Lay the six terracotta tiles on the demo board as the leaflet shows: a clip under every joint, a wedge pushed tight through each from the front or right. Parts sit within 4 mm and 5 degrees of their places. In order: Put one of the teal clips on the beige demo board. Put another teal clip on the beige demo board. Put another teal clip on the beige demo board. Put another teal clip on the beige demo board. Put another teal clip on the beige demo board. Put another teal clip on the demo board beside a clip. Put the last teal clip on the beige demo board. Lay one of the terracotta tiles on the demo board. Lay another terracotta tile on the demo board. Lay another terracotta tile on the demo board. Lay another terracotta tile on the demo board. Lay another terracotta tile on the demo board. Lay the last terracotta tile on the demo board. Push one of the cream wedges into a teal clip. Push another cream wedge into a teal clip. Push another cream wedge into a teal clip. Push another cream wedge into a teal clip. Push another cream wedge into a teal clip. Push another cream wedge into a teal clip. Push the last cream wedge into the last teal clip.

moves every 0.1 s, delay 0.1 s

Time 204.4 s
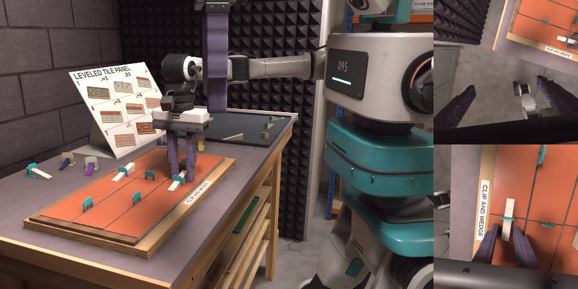C518 R478586448500600499407500536032e513527515 L498525376500600500492500600128e561477340

R502481503500501500500
R503477509500502500503
R506481519500505500500
R511489529500508500507
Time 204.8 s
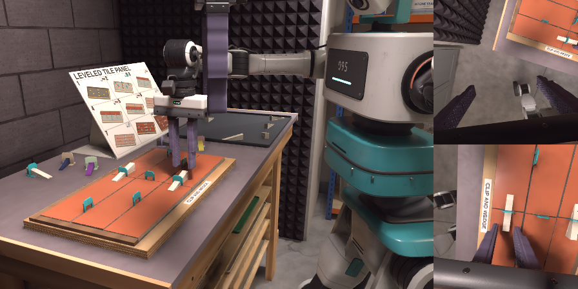C518 R480577452500600499408500540035e513523519 L498525376500600500492500600128e561477340

R515495540500511500500
R519499549500513499500
R521500554500514499500
R521501555501515499500
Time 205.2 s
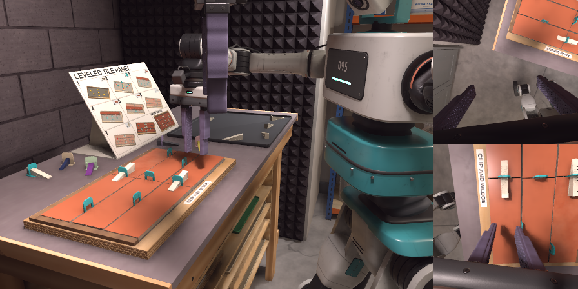C518 R487576473499600499418500557039e519524541 L498525376500600500492500600128e561477340

R521501555501515499500
R521500555500515499500
R521500556500515498500
R521501556501515498500
